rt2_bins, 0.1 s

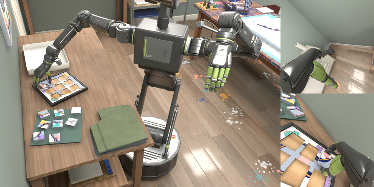R 286 -670 830, 1 1 -100, 88 -48 0, 57, tips 15 11 124, 23 83 126, 6 83 125, -10 43 57, -22 41 52. L 497 297 1295, 0 0 -100, -100 0 0, 96, tips 15 12 123, 21 -106 124, 4 -106 125, -13 -107 122, -28 -104 102. Base. Camera 1339 241 1871, -74 -19 -65, -30 95 6

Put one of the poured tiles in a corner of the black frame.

0 128 128 129 128 128 128 102 128 128 128 128 128 128 128 128 128 128 128 129 128 128 129 128 128 128 128 128 128 0 128 128 128 128 128 128 128 128 128 128 128 128 128 128 128 128 128 128
